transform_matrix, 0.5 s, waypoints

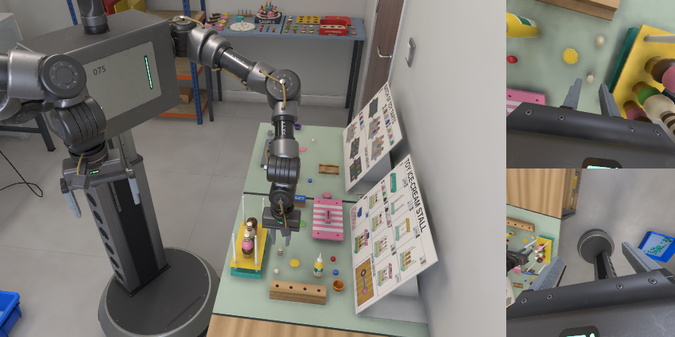R 416 -259 436, 0 0 -100, -47 -88 0, 110. L 558 164 65, -1 0 -100, -84 -54 1, 32. Base. Camera 1069 -507 1019, -53 58 -62, 74 67 -2
right matrix: 0.882 -0.472 -0.001 0.416 -0.472 -0.882 0.001 -0.259 -0.001 0.000 -1.000 0.436; gripper: 0.110
left matrix: 0.537 -0.843 -0.011 0.558 -0.843 -0.537 0.001 0.164 -0.007 0.009 -1.000 0.065; gripper: 0.032
base: 0.000 0.000 0.000

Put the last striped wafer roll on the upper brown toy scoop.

right matrix: 0.882 -0.472 -0.001 0.415 -0.472 -0.882 0.001 -0.259 -0.001 -0.001 -1.000 0.436
left matrix: 0.537 -0.843 -0.004 0.560 -0.843 -0.537 0.001 0.164 -0.003 0.003 -1.000 0.019
